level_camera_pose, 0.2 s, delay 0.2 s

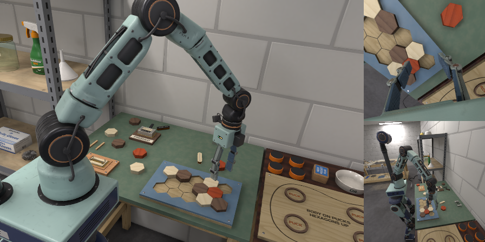R 190 580 747, -1 100 0, 74 1 67, 72. Base. Camera 657, 4 47 88, 100 -8 0
R547645437499600500574501567072 B500500500

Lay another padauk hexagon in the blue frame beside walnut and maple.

R550647458499600500572501570072
